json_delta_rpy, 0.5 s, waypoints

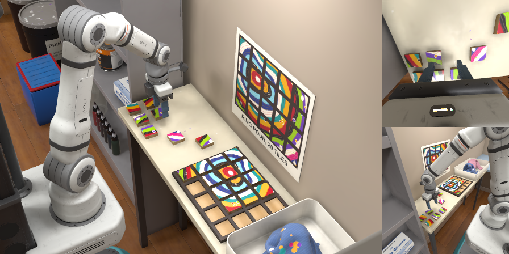R 438 182 860, 2 -2 -100, -6 -100 1, 56. Camera -172 -1079 2057, 37 64 -68, 87 -50 0

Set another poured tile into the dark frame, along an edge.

{"arm": {"position": {"x": 7.0, "y": 32.1, "z": -11.6}, "rotation": {"roll": 1.0, "pitch": 0.5, "yaw": -0.3}}}
